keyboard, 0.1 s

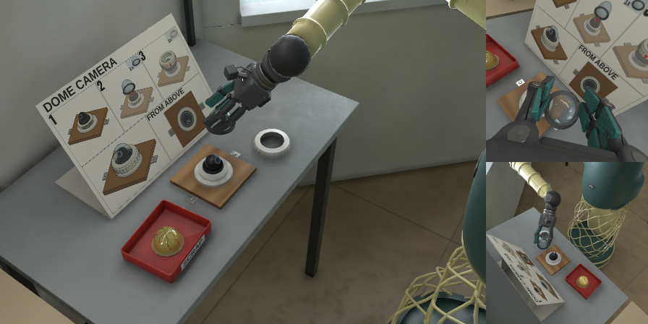R -73 873 978, -70 72 4, 4 -1 100, 55. Camera 1017, -1 73 69, 100 1 0

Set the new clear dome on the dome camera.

> a5 f3 s16 q1 x4
